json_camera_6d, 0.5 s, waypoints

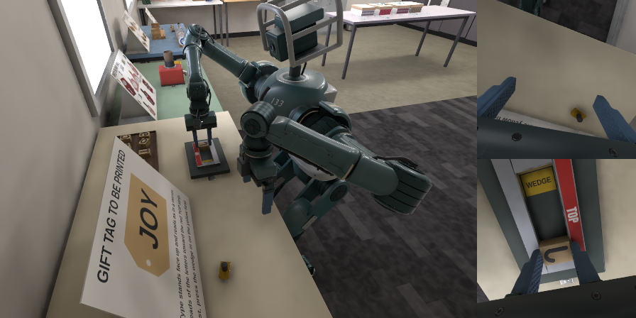R -136 -62 1045, 1 79 61, -97 16 -19, 40. L 44 85 684, 1 80 60, 36 56 -75, 110. Base. Camera 1463, -1 -80 -60
{"right": {"position": [-0.136, -0.062, 1.045], "rotation": [0.247, 0.586, -0.771, -0.969, 0.161, -0.188], "gripper": 0.040}, "left": {"position": [0.044, 0.085, 0.684], "rotation": [0.933, -0.227, 0.278, 0.359, 0.561, -0.746], "gripper": 0.110}, "base": [0.000, 0.000, 0.000]}

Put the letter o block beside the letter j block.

{"right": {"position": [-0.138, -0.075, 1.035], "rotation": [0.239, 0.592, -0.770, -0.971, 0.151, -0.185], "gripper": 0.050}, "left": {"position": [0.044, 0.085, 0.684], "rotation": [0.933, -0.227, 0.278, 0.359, 0.561, -0.746], "gripper": 0.110}, "base": [0.000, 0.000, 0.000]}
